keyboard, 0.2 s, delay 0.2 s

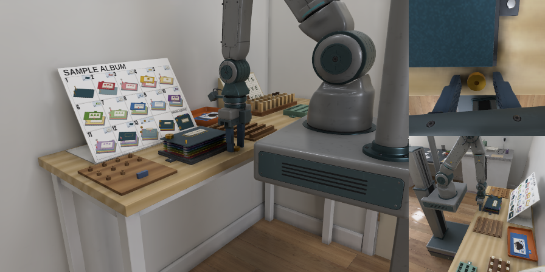R 82 321 948, 0 100 -1, 63 0 78, 44. Base. Camera 338, -1 29 96, 100 4 0

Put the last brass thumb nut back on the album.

> a1 w1 x42
